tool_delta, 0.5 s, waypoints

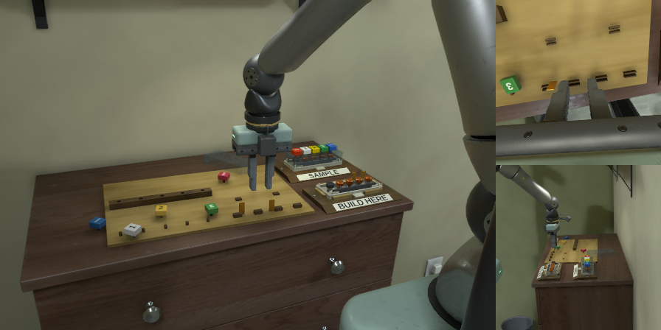R 32 364 784, 0 100 1, 97 0 25, 22. Base. Camera 433, 1 38 92, 100 -2 0

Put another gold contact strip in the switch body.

R489458500501499502500
